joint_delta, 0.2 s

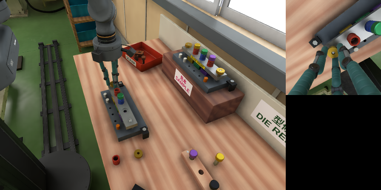R joints -64 87 49 112 -7 22 146, 451 8 82, 0 -1 -100, 12 -99 1, 27. Torso joints 868. Base. Camera 336 -571 580, 28 65 -70, 92 -39 1

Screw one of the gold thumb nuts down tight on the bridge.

R505496498506501495441510 B500500500
